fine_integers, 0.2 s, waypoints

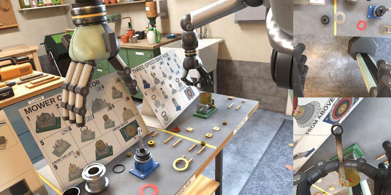R 628 -294 118, -11 5 -99, -53 -85 2, 5, tips 0 -13 129, 23 79 144, 0 9 131, -23 77 145. L 386 398 360, -1 0 -100, 0 -100 0, 126, tips 0 76 145, 23 -74 147, 0 -74 147, -23 -74 147. Base. Camera 23 641 535, 66 -65 -39, -73 -68 -11
62773,-29415,11762,-29949,8651,1866,457,0,-1332,12942,2303,7896,14435,0,895,13104,-2303,7740,14473,38622,39783,36011,-31372,43,118,12610,0,7575,14486,2303,-7408,14653,0,-7408,14653,-2303,-7408,14653,0,0,0

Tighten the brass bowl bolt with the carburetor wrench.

63097,-29907,10707,-30134,7968,1802,0,0,-894,12697,2303,7859,14452,0,159,12678,-2303,7786,14464,38599,39766,36022,-31368,43,120,12610,0,7575,14486,2303,-7408,14653,0,-7408,14653,-2303,-7408,14653,-2,-2,-1
